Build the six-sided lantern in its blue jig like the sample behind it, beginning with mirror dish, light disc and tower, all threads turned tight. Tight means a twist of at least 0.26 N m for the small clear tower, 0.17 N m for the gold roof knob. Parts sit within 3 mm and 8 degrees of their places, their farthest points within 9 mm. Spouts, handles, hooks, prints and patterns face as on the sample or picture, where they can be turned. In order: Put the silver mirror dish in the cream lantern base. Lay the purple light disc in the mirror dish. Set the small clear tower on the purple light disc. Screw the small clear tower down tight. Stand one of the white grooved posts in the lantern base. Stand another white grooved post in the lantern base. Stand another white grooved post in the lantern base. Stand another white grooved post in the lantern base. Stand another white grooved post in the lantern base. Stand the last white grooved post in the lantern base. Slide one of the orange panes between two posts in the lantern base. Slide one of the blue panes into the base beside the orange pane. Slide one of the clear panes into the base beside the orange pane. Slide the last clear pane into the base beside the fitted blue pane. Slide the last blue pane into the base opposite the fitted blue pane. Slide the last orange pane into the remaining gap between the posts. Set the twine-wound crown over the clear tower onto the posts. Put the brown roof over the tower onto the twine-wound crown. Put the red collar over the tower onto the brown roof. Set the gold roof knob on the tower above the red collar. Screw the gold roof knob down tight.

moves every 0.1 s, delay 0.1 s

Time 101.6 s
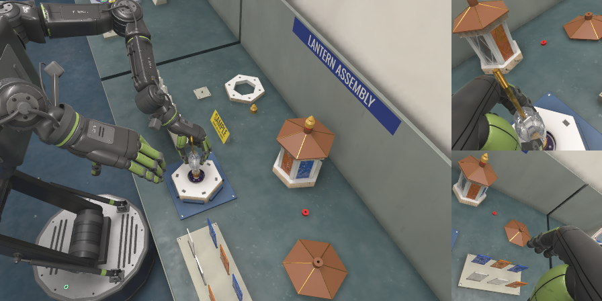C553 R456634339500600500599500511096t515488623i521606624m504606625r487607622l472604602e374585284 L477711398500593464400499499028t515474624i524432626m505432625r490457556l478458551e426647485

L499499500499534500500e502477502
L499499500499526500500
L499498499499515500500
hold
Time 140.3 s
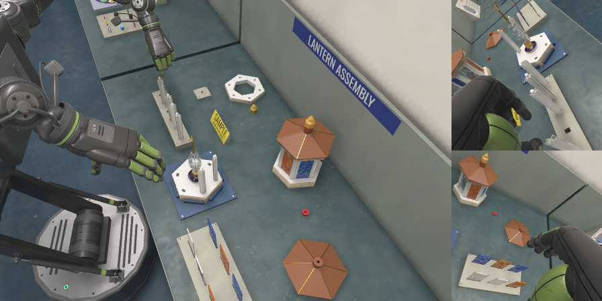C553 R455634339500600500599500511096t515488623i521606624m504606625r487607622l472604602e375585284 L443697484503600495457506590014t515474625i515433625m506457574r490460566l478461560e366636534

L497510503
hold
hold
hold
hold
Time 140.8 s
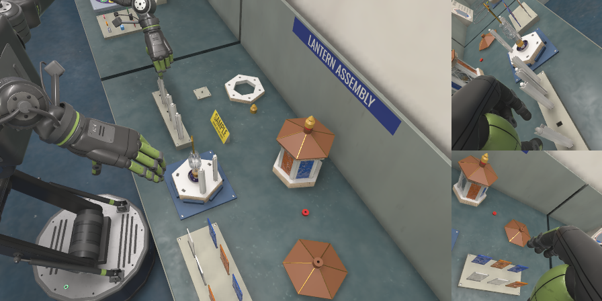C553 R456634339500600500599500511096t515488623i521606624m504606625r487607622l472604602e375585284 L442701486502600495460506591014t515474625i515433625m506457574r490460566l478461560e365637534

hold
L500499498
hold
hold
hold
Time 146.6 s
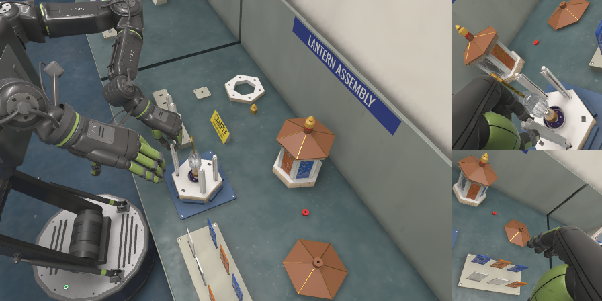C553 R456634339500600500599500511096t515488623i521606624m504606625r487607622l472604602e374585284 L462699400505600498401505515000t515462624i516443625m506455563r490457555l478458551e428643482

L499502500500497500500
L499504501500494500500
L498505501e502500494
L498505501500498500500e501500497
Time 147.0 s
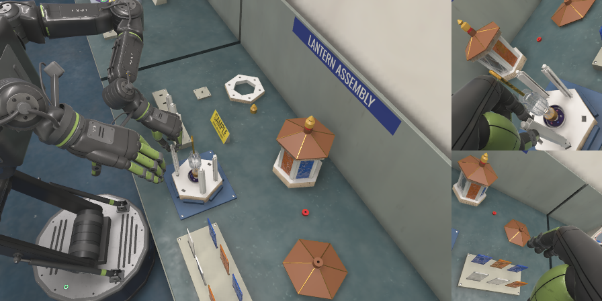C553 R456634339500600500599500511096t515488623i521606624m504606625r487607622l472604602e374585284 L461700400505600498401505510000t515462624i516443625m506455563r490457555l478458551e428644481

L499504501t503482494
L499504501
hold
hold
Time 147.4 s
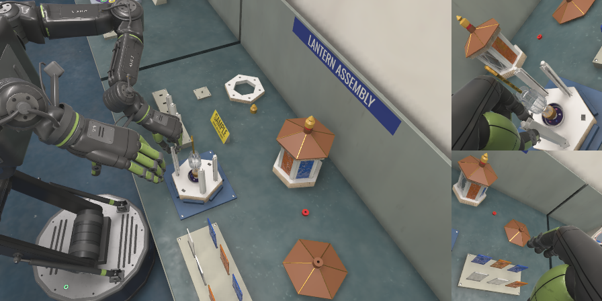C553 R456634339500600500599500511096t515488623i521606624m504606625r487607622l472604602e374585284 L461702400505600498400505509000t515462624i516443625m506455563r490457555l478458551e428645480

hold
L499501501t504473487i505526487m500500501r500500501
L498503501t506462478i508536478
L497506501t506462477i508537477
L497509501i508538477m500500499
L498512501r500500499
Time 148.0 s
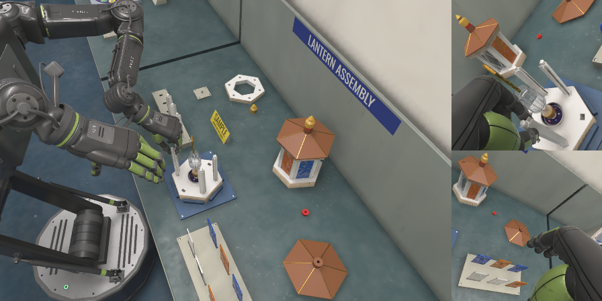C553 R456634339500600500599500511096t515488623i521606624m504606625r487607622l472604602e375585284 L461703400505600498401505509000t515460624i516442625m506455564r490457556l478458551e428645480

L498514502i508538477
L497514502
L498513502
L498510501
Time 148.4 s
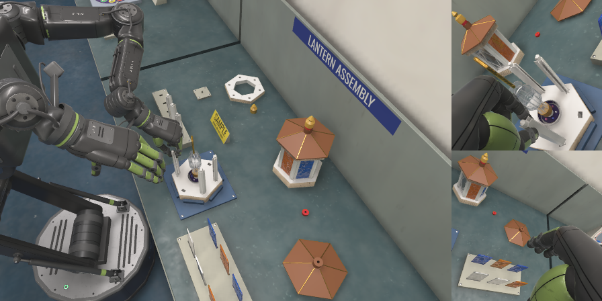C553 R456634339500600500599500511096t515488623i521606624m504606625r487607622l472604602e375585284 L461707400506600498401506509000t515460623i516442625m506455563r490457556l478458551e428648480

hold
hold
hold
L497505502t503480492i504521491
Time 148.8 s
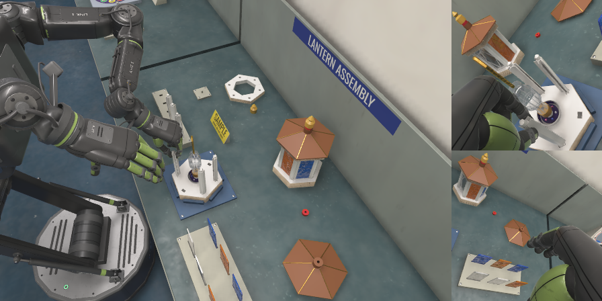C553 R455634339501600500599500511096t515488623i521606624m504606625r487607622l472604602e375585284 L461707400506600498401506508000t515460623i516442625m506455563r490457556l478458551e428648480

L497500502t500499500i500501500
L498500502t500502500i500498500
L498499502t500503499i500496500
L498492502t500510500i499491500m500500502r500501502l500501501
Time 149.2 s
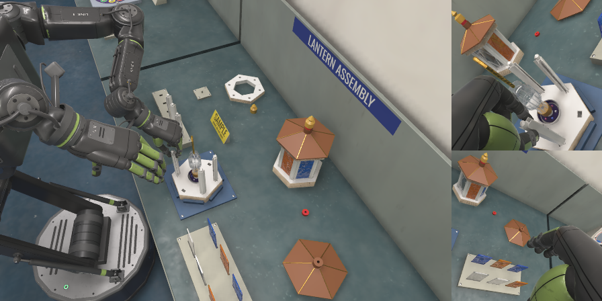C553 R456634339500600500599500511096t515488623i521606624m504606625r487607622l472604602e375585284 L461707400505600498401505509000t514463624i516440625m506455563r490457556l478458551e428648480

L498482502500501500500t500512501i499490500m500503504r500503503l501502505e501488503
L498477506500504500500t500508501i499494500m500500505r500501505l500501503e499484509
L497479512500508500500i500499500m500500504r500501503l501502503e495483518
L496485522500513500500i500502500m500500506r500500502l501502503
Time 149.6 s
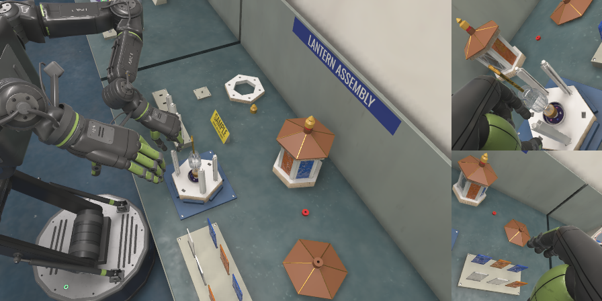C553 R456634339500600500599500511096t515488623i521606624m504606625r487607622l472604602e374585284 L460700402505600498401505513015t514473624i515431625m506456567r490459560l478460555e428644482

L494491532500516500500r500500502
L493495538500517500500m500500505r500500502l500500502
L492497540500518500500m500500502r500500502l500500502
L492498541500518500500m500499502r500500502e465490543
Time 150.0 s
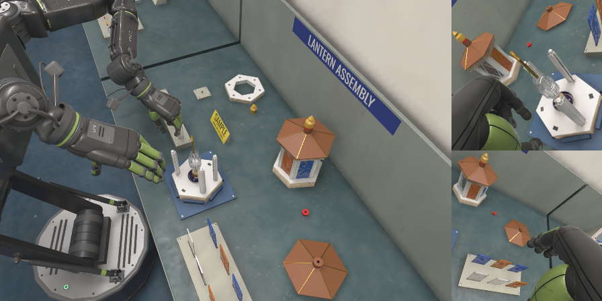C553 R456634339500600500599500511096t515488623i521606624m504606625r487607622l472604602e375585284 L458696416504600497407505536014t515474624i515432625m507457573r490459563l479461558e420639499

L493499540500518500500r500500502e464487539
L493499540500518500500r500500502l500499501
L492498540500518501500
L492498541500518500500
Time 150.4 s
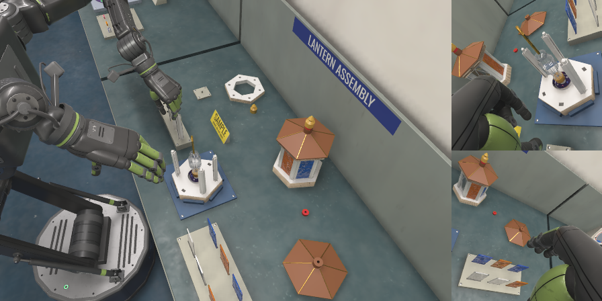C553 R456634339500600500599500511096t515488623i521606624m504606625r487607622l472604602e374586284 L456696433504600496420505560014t515474624i515432625m507456574r490459565l478461559e404635517

L493498541500518500500r500501501
L493499540501518500500
L493500538501519500500
L493501536500519500500
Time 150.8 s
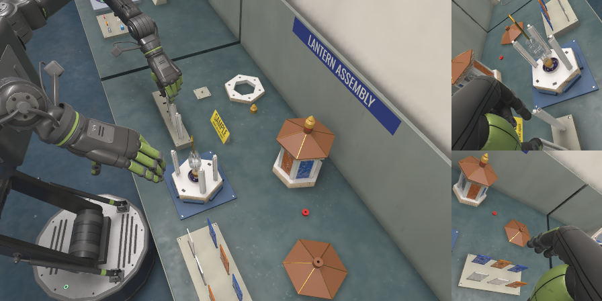C553 R456634339500600500599500511096t515488623i521606624m504606625r487607622l472604602e374586284 L453696452503600496439505579014t515474624i515432625m507456574r490460566l478461560e389632526

L493504532500518500500
L495510521500513500500e495504502
L497513510500508500500
L499509502
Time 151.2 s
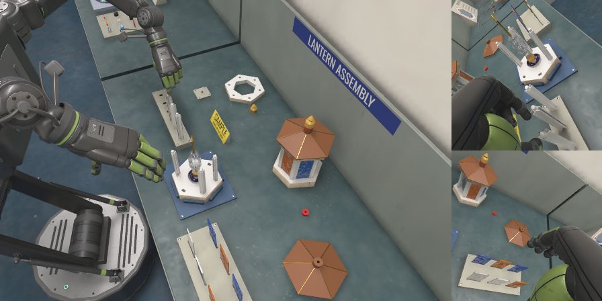C553 R456633339500600500599500511096t515488623i521606624m504606625r487607622l472604602e375585284 L452699463502600494458506590014t515474624i515432625m507456574r490460566l478461560e382635529

L499503500501501500500
hold
hold
hold
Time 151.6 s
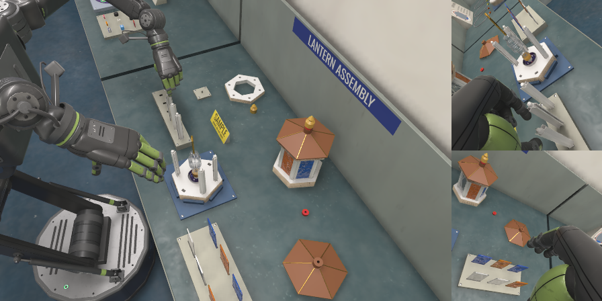C553 R456634339500600500599500511096t515488623i521606624m504606625r487607622l472604602e375585284 L452701464502600495459505591014t515474624i515432625m507456574r490460566l478461560e383635529

hold
L499499499
hold
L499499499
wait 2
L500505500
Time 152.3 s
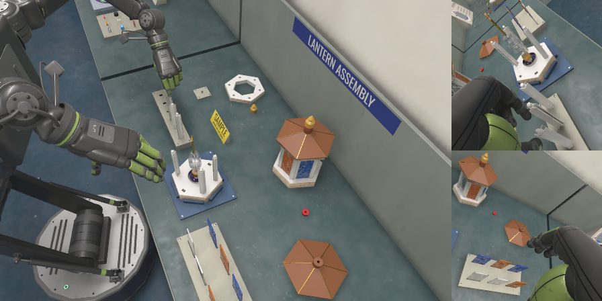C553 R456634339500600500599500511096t515488623i521606624m504606625r487607622l472604602e375585284 L452701463502600495459505591014t515474624i515432625m507456574r490460566l478461560e383635529

L500511499
L499514499
L499514500
L499512500
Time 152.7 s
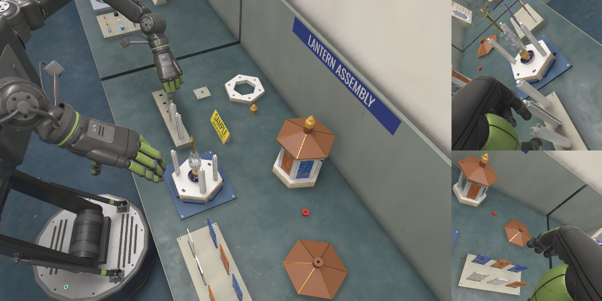C553 R456634339500600500599500511096t515488623i521606624m504606625r487607622l472604602e375585284 L452705463502600495459505591014t515474624i515432625m507456574r490460566l478461560e384637529

L499510500
L499506500
hold
hold
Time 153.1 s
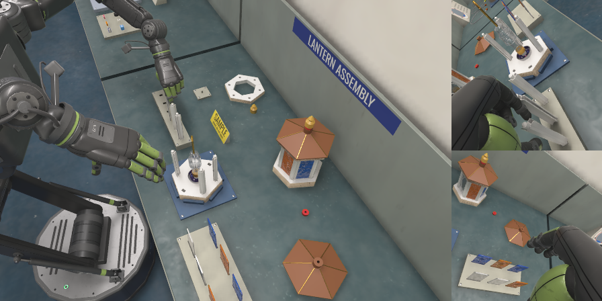C553 R456634339500600500599500511096t515488623i521606624m504606625r487607622l472604602e375585284 L452710463502600495459505591014t515474624i515432625m507456574r490460566l478461560e384639528

hold
Lt500496500i500505500
hold
Lt500496500i500505500
Lt500496500i500505500
